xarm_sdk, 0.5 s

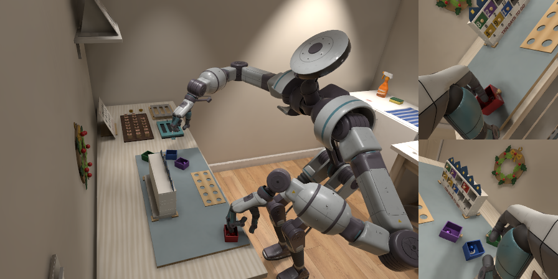R 659 -330 152, 12 7 -99, 85 50 14, 18, tips 24 32 133, 25 85 135, 9 55 92. L 567 317 53, 5 20 -98, -96 28 0, 36, tips 21 -19 153, 21 -97 154, 9 -54 93. Base. Camera 972 1013 909, -29 -81 -51, -95 31 5
right.set_servo_cartesian([659.3, -330.0, 152.0, 171.8, 0.0, 120.6])
right.set_gripper_position(127)
right.move_thumb(23.9, 31.6, 133.5)
right.move_index(25.3, 84.9, 135.4)
right.move_middle(8.7, 54.7, 92.4)
left.set_servo_cartesian([567.0, 317.0, 53.4, 179.8, 11.9, -106.1])
left.set_gripper_position(260)
left.move_thumb(21.1, -18.9, 153.3)
left.move_index(21.2, -97.2, 154.4)
left.move_middle(8.8, -54.2, 92.7)
base.move(0.0, 0.0, 0.0)

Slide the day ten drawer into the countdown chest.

right.set_servo_cartesian([659.2, -330.1, 152.2, 171.8, 0.0, 120.6])
right.set_gripper_position(126)
right.move_thumb(23.9, 31.8, 133.4)
right.move_index(25.9, 84.6, 134.7)
right.move_middle(8.7, 54.7, 92.5)
left.set_servo_cartesian([575.8, 309.2, 50.7, 179.7, 12.0, -106.1])
left.set_gripper_position(256)
left.move_thumb(21.0, -19.0, 153.3)
left.move_index(22.0, -96.9, 154.3)
left.move_middle(8.8, -54.2, 92.8)
base.move(-0.1, 0.1, 0.0)
